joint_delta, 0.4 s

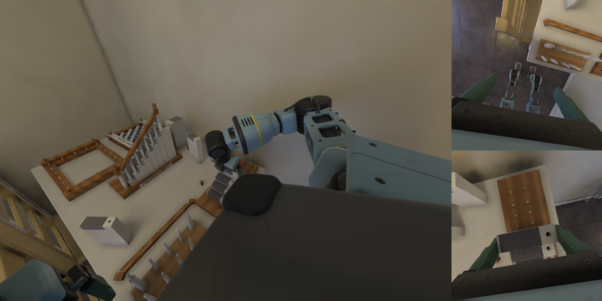R joints 116 77 -111 118 63 -90 136, 394 -483 127, -1 -42 -91, -100 1 0, 100. L joints 114 20 -72 125 -79 104 -72, 320 47 302, 0 0 -100, 2 -100 0, 110. Torso joints 434. Base. Head -57 38. Camera 146 -72 607, 43 -66 -62, -84 -55 0

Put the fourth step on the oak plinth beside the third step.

R491496498494495509503490 B500500500
